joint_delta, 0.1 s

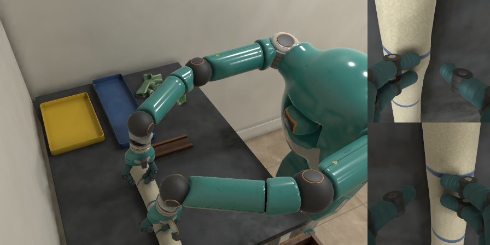R joints 109 31 -72 45 84 -86 -141, 678 -93 70, 10 -1 -99, -99 3 -10, 26, tips 0 -23 146, 12 20 146, -12 20 146. L joints 111 39 -85 51 -73 69 33, 687 86 72, 13 -25 -96, 99 1 14, 22, tips 0 21 145, 12 -17 145, -12 -20 147. Torso joints 408. Base. Camera 833 576 932, -31 -67 -67, -91 42 0

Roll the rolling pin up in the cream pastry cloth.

R512500495501509493504553t500478500i500536499m500537499 L498501498504498497502504t500500500i500492503m500500499 B500500500
